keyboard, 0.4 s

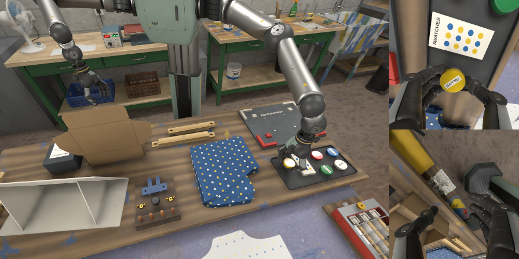R -498 568 806, 17 98 -4, 26 0 97, 62, tips 0 -41 145, 23 39 147, 0 39 147, -23 39 147. L 396 674 465, 0 100 -1, 34 -1 -94, 42, tips 0 28 144, 23 -24 146, 0 -31 147, -23 -23 145. Base. Camera 717, -1 71 71, 100 1 0

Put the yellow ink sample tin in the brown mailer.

R> x1 L> a36 r71 w14 q6 x15
